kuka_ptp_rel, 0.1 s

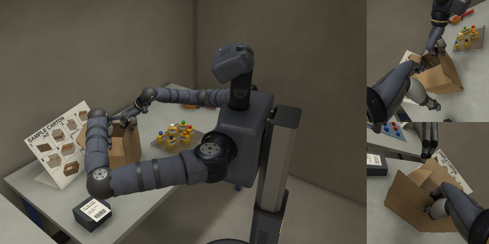R joints 62 31 -56 100 49 -76 28, 597 -76 252, 4 2 -100, 88 48 5, 0, tips 16 38 123, 21 51 125, 5 50 124, -13 48 121, -26 49 108. L joints 87 42 -79 96 90 -56 -2, 582 81 320, 6 -9 -99, -56 82 -10, 96, tips 15 12 123, 21 -106 124, 4 -106 125, -13 -107 122, -28 -103 103. Torso joints 725. Base. Camera -174 927 1088, 36 -76 -54, -91 -42 -2

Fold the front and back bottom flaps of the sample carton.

R: PTP_REL {A1 -0.67, A2 0.44, A3 -0.11, A4 2.75, A5 -0.72, A6 -1.09, A7 1.83}
R: GRIP(0.3)
